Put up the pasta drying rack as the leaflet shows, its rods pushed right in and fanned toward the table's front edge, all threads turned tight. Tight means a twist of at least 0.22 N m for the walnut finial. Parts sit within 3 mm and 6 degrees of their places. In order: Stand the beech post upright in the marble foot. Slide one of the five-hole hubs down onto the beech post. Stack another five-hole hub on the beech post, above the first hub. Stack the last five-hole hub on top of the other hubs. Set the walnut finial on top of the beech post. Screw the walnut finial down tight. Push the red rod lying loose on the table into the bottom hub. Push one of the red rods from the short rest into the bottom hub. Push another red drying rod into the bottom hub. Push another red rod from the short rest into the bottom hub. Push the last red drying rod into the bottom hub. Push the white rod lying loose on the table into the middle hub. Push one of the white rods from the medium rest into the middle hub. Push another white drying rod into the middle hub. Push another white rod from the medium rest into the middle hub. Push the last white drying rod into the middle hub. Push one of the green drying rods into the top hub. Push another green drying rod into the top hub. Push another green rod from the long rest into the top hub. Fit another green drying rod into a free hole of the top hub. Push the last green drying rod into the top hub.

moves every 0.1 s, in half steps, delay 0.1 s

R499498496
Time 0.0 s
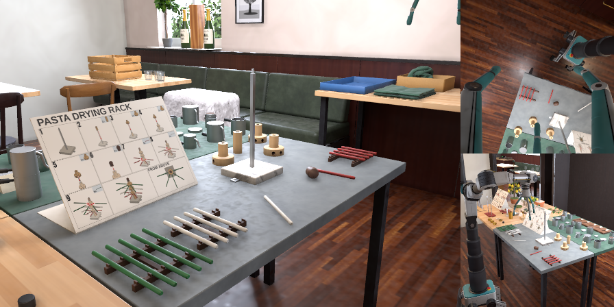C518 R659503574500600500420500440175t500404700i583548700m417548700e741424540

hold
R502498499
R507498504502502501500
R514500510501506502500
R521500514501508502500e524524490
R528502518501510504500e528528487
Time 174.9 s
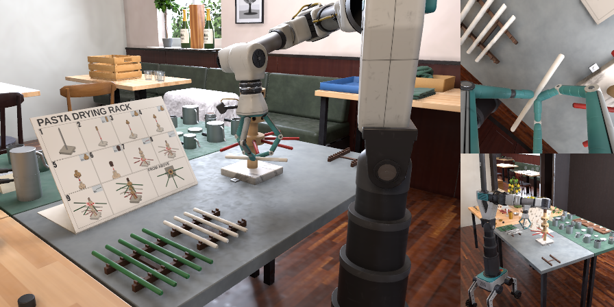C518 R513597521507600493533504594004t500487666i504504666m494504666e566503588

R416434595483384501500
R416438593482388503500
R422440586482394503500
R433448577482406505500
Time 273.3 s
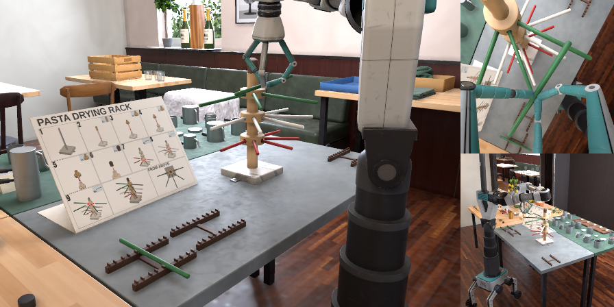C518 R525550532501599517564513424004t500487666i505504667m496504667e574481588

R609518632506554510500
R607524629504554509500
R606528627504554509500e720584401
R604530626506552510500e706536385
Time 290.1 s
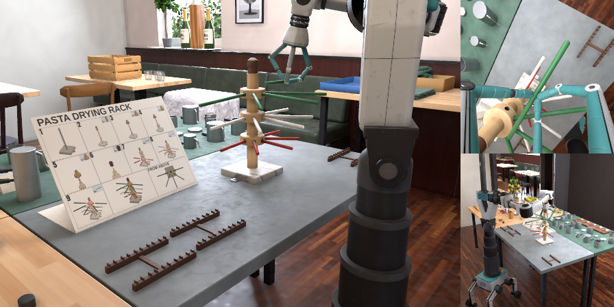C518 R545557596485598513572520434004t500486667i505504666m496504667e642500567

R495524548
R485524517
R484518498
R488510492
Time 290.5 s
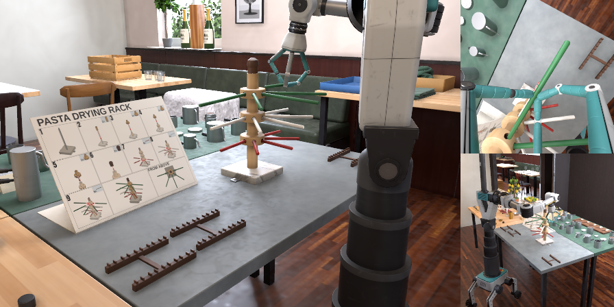C518 R545561608485598513572520434004t500486667i505504666m496504667e640500568

hold
hold
hold
hold
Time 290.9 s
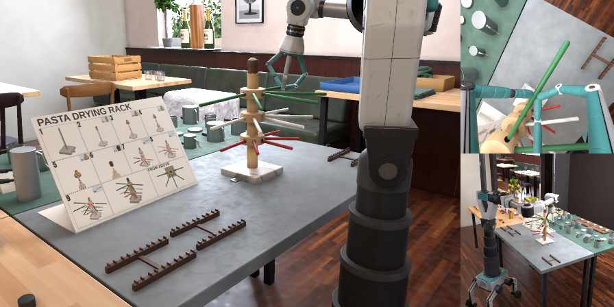C518 R544563607485598514572521434004t500486667i505504666m496504667e639500569

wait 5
R499496496
hold
hold
hold
hold
R499498496501502498500
R498498493503504497500
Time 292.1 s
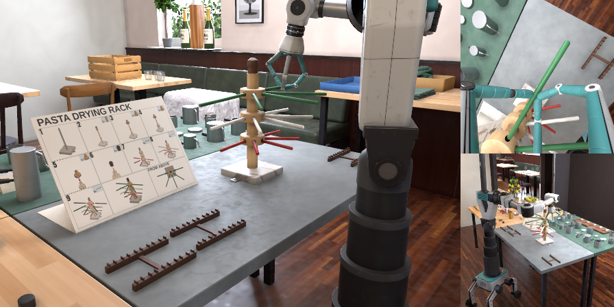C518 R544563607485598514572521434004t500486667i505504666m496504667e639500569

R494498492505504497500
R494498490
R494496490
R494496490
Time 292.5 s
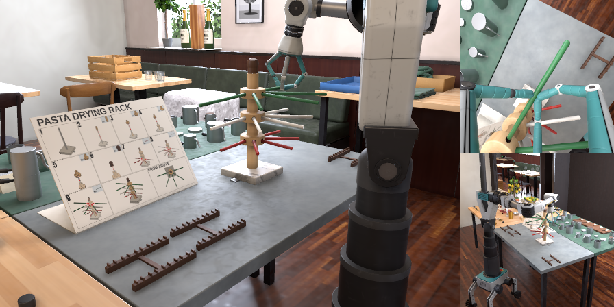C518 R543563606486598516571521433004t500486667i505504666m496504667e638499570

R494496492
R494498492
R494498492
R494498490
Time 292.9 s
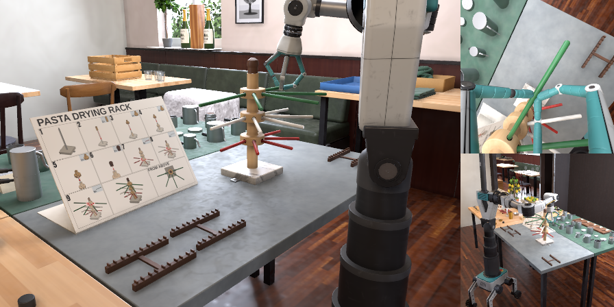C518 R542563605486598517571521433004t500486667i505504666m496504667e638499570

R493498488
R491496487
R489496487
R489496487
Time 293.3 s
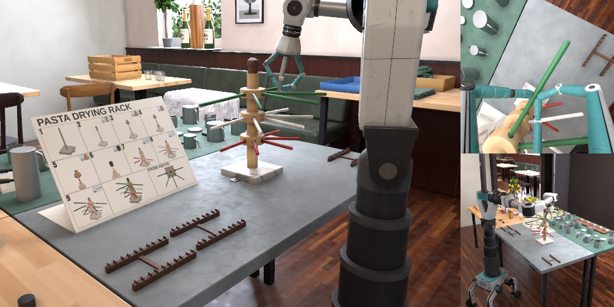C518 R541563604486598517571521433004t500486667i505504666m496504667e637499571

R489498487
R491498487
R491498487
R491498487
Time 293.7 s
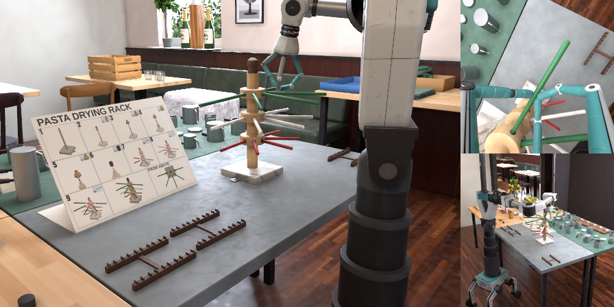C518 R539563602486598517571521433004t500486667i505504666m496504667e636498571

R491496487
hold
hold
hold
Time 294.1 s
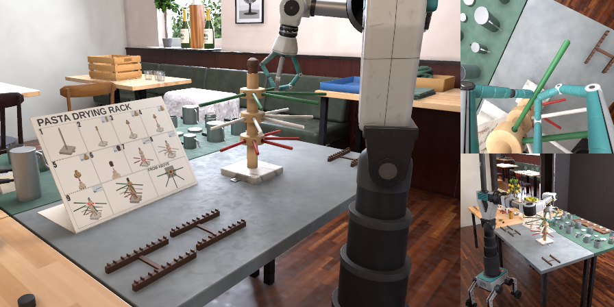C518 R538563601486598516571521433004t500486667i505504666m496504667e635498572

hold
R499496496t500505497i497497497m503497496
R501494496t500499499i505502499m495502499
R501492496t500496501i511505501m489505501
R501490496t500495501i511505502m488505501
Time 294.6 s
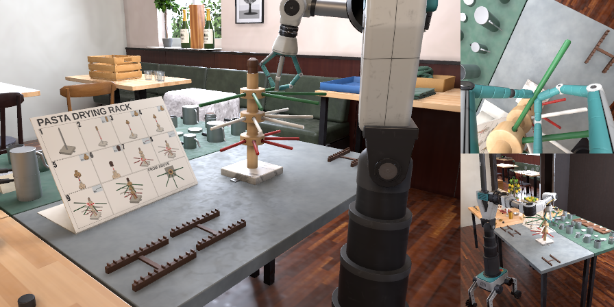C518 R538563601486598516571521433008t500485666i507505665m494505666e635498572

R503486497
R505478497e500506500
R509466498e502508499
R513454497499500498500
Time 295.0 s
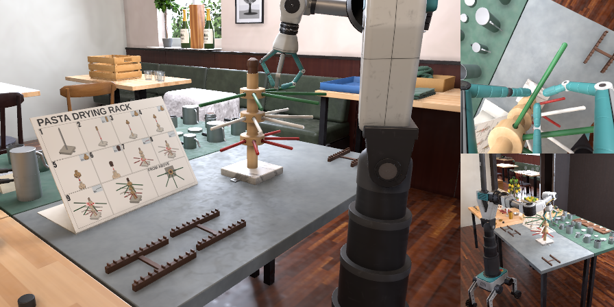C518 R538560600486598516571521433025t500481667i516509667m483510667e635498572

R519444499497500497500
R527432501493500494500
R534424503490500491500t500497500i503502500m498502500
R540418505487500488500t500492500i508504500m493504500
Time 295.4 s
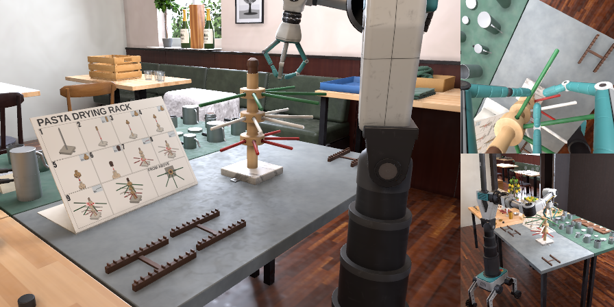C518 R542550601489598514571518432027t500480667i517510668m483510667e635498572

R544418506485500487500t500487508i512507508m488507508e492478506
R542422505487500488500t500484523i514508523m486508523e490466506
R538430504489500489500t500486527i511506527m489506527e493462504
R532440503490500491500t500494517m495503518e493460502
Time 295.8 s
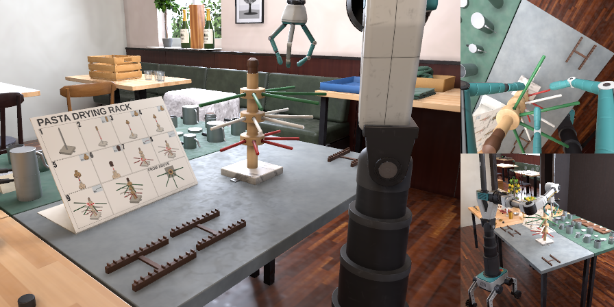C518 R549539602494600507572509431062t500462685i533519685m467519685e634495573

R526448503490500491500t500498507i501501507m499501508e498468501
R520460502m500500502e498470499
R516470500495500495500e498476499
R511480499497500497500e501480498
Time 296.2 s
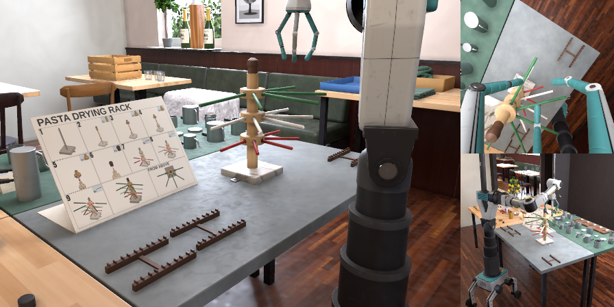C518 R554531602499600501572502431070t500458697i536521697m464521697e633490573

R507484498e501484498
Re503486497
hold
hold
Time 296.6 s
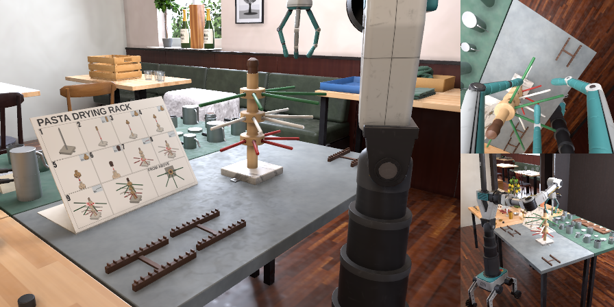C518 R555529602500600500572500431070t500458697i536521697m464521697e633487573

R501498498
hold
hold
hold
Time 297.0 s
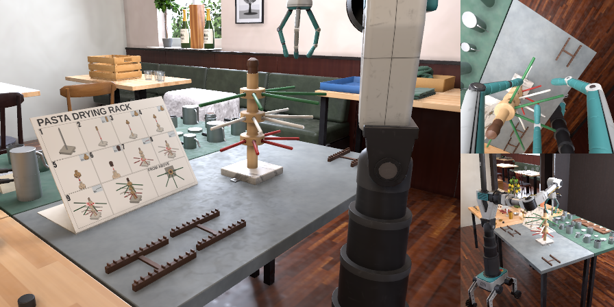C518 R555529602500600500572500431070t500458697i536521697m464521697e634486573

hold
hold
hold
hold
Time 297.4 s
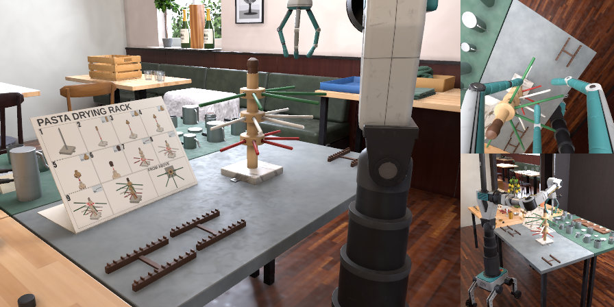C518 R555529602500600500572500431070t500458697i536521697m464521697e634486573

done
